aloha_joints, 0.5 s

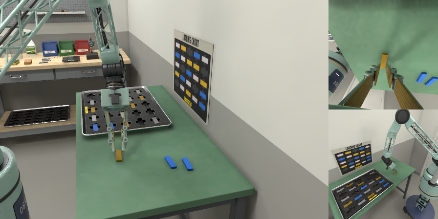R joints -41 45 124 -34 44 -10, 480 222 51, -6 -57 -82, 99 -12 0, 26. Torso joints 227. Base. Camera 380 -812 651, 26 88 -39, 96 -28 0
[-0.720, 0.788, 2.159, -0.591, 0.761, -0.183, 0.15, 0.227, 0.000, 0.000, 0.000]

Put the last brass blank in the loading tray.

[-0.720, 0.820, 2.155, -0.605, 0.742, -0.163, 0.17, 0.227, 0.000, 0.000, 0.000]
